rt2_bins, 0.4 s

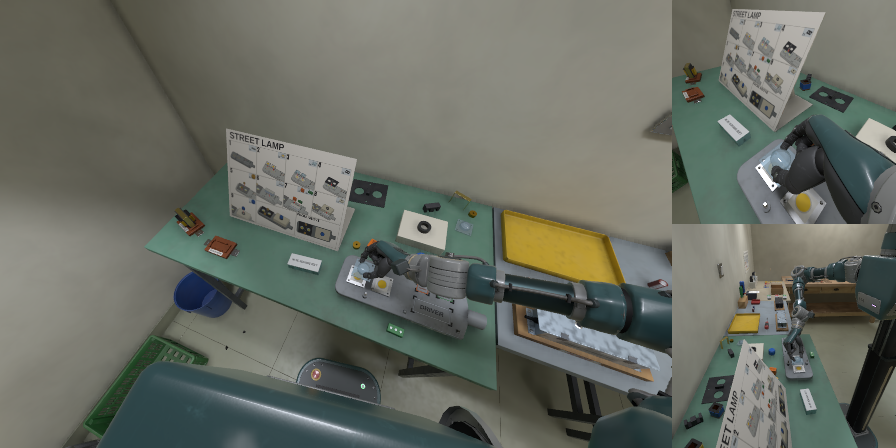R 385 -15 944, -20 53 -82, 94 35 0, 15, tips 15 27 124, 15 69 125, 6 45 62, -10 43 56, -22 42 51. Base. Camera 124 11 1511, 56 12 -82, 20 -98 0

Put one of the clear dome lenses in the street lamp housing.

0 125 135 125 128 128 132 254 128 128 128 128 128 128 128 128 128 128 128 128 128 128 128 128 128 128
